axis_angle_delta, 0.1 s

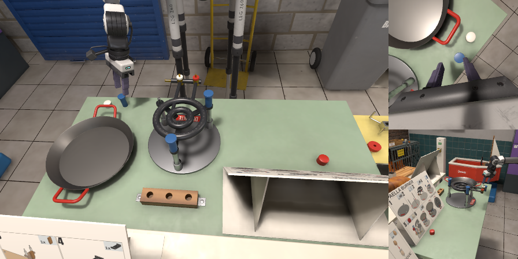R 550 -316 96, 19 -21 -96, -72 -69 0, 46. Base. Camera 1148 4 616, -61 -7 -79, -3 100 -7

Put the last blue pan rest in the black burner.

position: -0.5 -1.5 -1.2; rotation: -0.18 -0.12 -0.98 1.9
base: 0.0 0.0 0.0
